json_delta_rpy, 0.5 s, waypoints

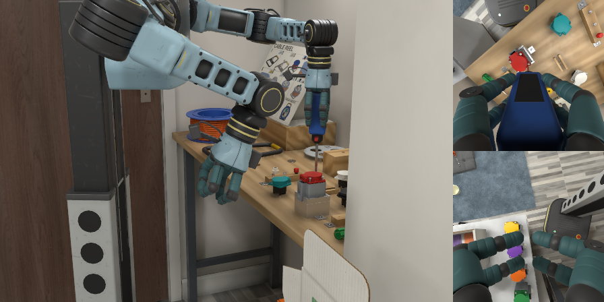R 202 -374 196, -43 -10 -90, -23 97 0, 9, tips 19 -13 109, 19 12 109, -19 13 109, -19 -13 109. L 445 95 247, -1 -2 -100, 20 98 -2, 32, tips 19 25 130, 19 -24 130, -19 -25 130, -19 26 131. Base. Camera 293 -1351 575, -6 96 -28, 100 6 -1

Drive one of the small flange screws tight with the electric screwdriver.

{"right": {"position": {"x": 0.4, "y": -0.5, "z": -0.4}, "rotation": {"roll": 0.1, "pitch": 0.0, "yaw": 0.0}, "thumb": {"thumb_x": 0.0, "thumb_y": -0.1, "thumb_z": 0.0}, "index": {"index_x": 0.0, "index_y": 0.4, "index_z": -0.3}, "middle": {"middle_x": 0.0, "middle_y": 0.1, "middle_z": -0.1}, "ring": {"ring_x": 0.0, "ring_y": -0.1, "ring_z": -0.1}}, "left": {"position": {"x": -0.1, "y": 2.0, "z": -3.3}, "rotation": {"roll": -0.5, "pitch": 0.1, "yaw": -0.1}, "grip": 0.16, "thumb": {"thumb_x": -0.6, "thumb_y": -22.5, "thumb_z": -7.5}, "index": {"index_x": 3.0, "index_y": 35.9, "index_z": -18.0}, "middle": {"middle_x": 3.0, "middle_y": 38.1, "middle_z": -20.6}, "ring": {"ring_x": 3.0, "ring_y": -39.0, "ring_z": -20.0}}, "base": {"forward": 0.0, "left": 0.1, "turn_left": 0.0}}
